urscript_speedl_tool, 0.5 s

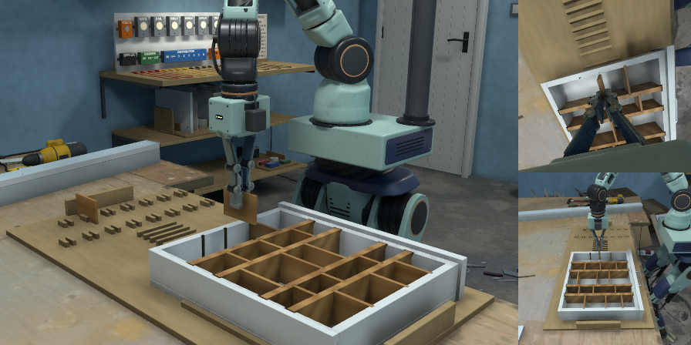R -32 338 1068, 0 100 0, 70 0 71, 5. Base. Camera 1268, 0 26 96, 100 -1 0

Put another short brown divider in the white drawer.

speedl(in_tool([0.002, 0.000, 0.036, 0.00, 0.00, 0.00]), a=5)
rq_move(255)
set_base([0.000, 0.000, 0.000])
